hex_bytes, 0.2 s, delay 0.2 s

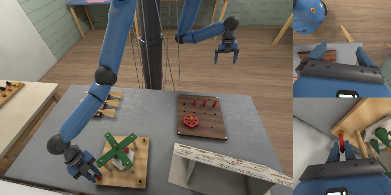R -276 660 127, 39 87 -32, 63 0 77, 21. L 459 548 744, 15 98 -13, 94 -18 -30, 94. Base. Camera 721, -6 76 65, 100 8 0

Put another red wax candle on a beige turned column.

70E7FA660800800800C75800800800800800800000800800800
